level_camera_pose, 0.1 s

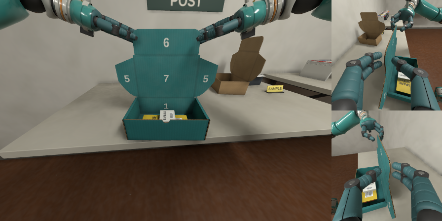R 112 -25 407, -90 34 26, 24 -10 97, 23, tips 0 -20 145, 12 20 146, -12 20 146. L -105 -28 412, 91 35 24, 22 10 -97, 20, tips 0 19 146, 12 -18 147, -12 -18 147. Base. Head 0 30. Camera 1060, 0 50 87, 100 0 0
R528494352410534526524490597023t500500500i500500500m500500500 L474493353591535524522510403020t500500500i500500500m500500500 B500500500 E500500

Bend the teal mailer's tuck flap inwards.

R523495353410534526524490597016t500504500i500496500m500497500 L478495354591534524522510403012t500495500i500505500m500505500
